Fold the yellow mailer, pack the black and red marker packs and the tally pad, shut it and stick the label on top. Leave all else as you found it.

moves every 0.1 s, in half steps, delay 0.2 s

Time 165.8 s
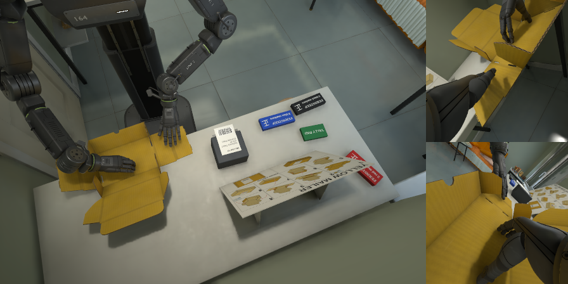C568 R418741321503600500598497522081t512488603i518589604m504589604r489590602l477588586e353672367 L462741366501600496495504600022t546413563i523380582m505377593r485380583l467396571e514673440

Rt501502501 L455508606469476496500m499496496
L466506575477482498500
hold
Rm499502502
Rm499502502 L499500498
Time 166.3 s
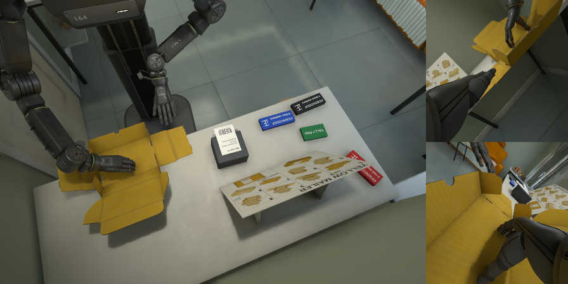C568 R418741321504600499598497522081t512489603i518589604m504589605r489590602l477588586e353672367 L454741385505597475479525595025t546413563i522380581m504371586r485379582l467396570e503671457

hold
Rm498503501
Rt501502501
Rm498503501 L502500499
L503500501
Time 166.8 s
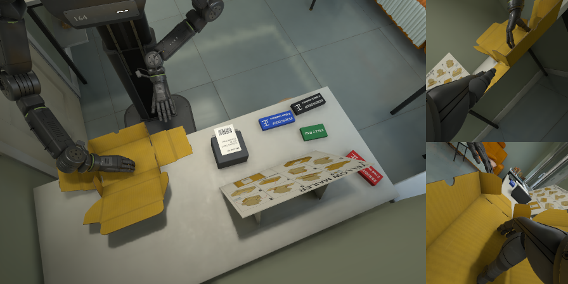C568 R418741321504600499598496522081t512489603i518589604m504589606r489590602l477588586e353672368 L454741386505597475479526594025t547413563i522380581m504371586r485379582l467396570e503671457

hold
hold
Rm498504500
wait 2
L500544496500502500500
L498586492
Rt502501500 L503602483
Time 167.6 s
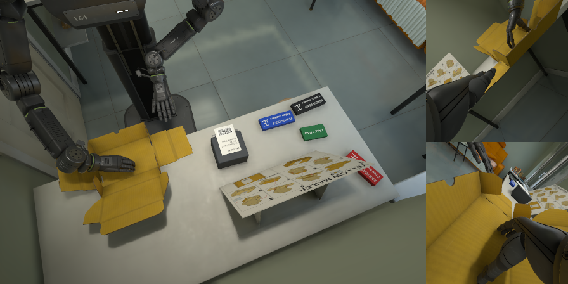C568 R418741321504600499598497522081t512490603i518589604m504589605r489590602l477588586e353672367 L454741386505597475479526594025t547413563i522380581m504371586r485379582l467396570e503671457

L509584473
Rm498504501 L519550457
Rt502502501 L523520448
L520484456503502501500
L515456472504504500500e532490497
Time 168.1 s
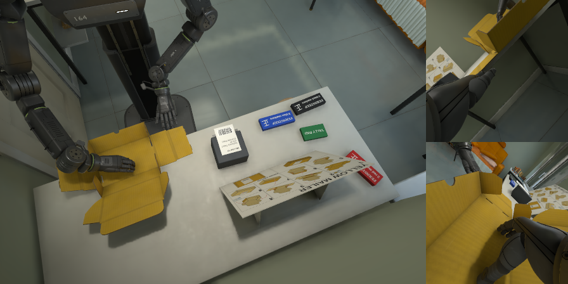C568 R418741321504600499597497522081t512489603i518589604m504589605r489590602l477588586e353672367 L455758381505597474480526594025t547413563i522380581m504371586r485379582l467396570e497676450

Rm498505500 L509440482505508502500e540486504
L508438480505508502500i500500501e541486502
L504438473507510501500
Rt502501500 L495440469509510500500i500497497
Rm500501501 L483442471510514502500i500498498
